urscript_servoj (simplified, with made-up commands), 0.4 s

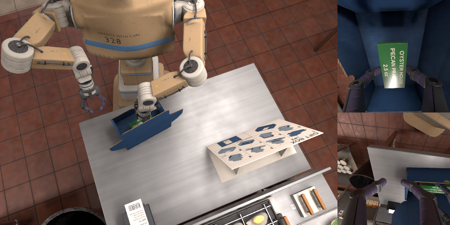R joints 118 16 -121 139 -66 -23 97, 351 -176 954, 43 4 -90, -34 93 -12, 32, tips 0 -25 146, 0 24 146. L joints 95 2 -110 84 -61 2 21, 403 32 875, 8 -16 -98, 89 46 0, 50, tips 0 33 146, 0 -33 146. Torso joints 517. Base. Camera 759 135 2081, -32 3 -95, 5 100 1
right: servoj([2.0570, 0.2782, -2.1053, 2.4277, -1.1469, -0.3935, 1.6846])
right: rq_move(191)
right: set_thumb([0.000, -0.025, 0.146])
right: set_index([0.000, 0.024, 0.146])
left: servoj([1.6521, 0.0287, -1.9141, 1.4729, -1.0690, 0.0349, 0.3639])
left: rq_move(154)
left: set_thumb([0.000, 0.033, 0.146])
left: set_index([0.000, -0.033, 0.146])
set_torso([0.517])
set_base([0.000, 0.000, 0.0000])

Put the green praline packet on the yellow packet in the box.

right: servoj([2.0564, 0.2787, -2.1055, 2.4265, -1.1464, -0.3934, 1.6828])
right: set_thumb([0.000, -0.024, 0.146])
right: set_index([0.000, 0.023, 0.146])
left: servoj([1.6496, 0.0281, -1.9153, 1.4712, -1.0664, 0.0316, 0.3630])
left: rq_move(124)
left: set_thumb([0.000, 0.043, 0.146])
left: set_index([0.000, -0.041, 0.147])
set_base([0.000, 0.000, -0.0005])
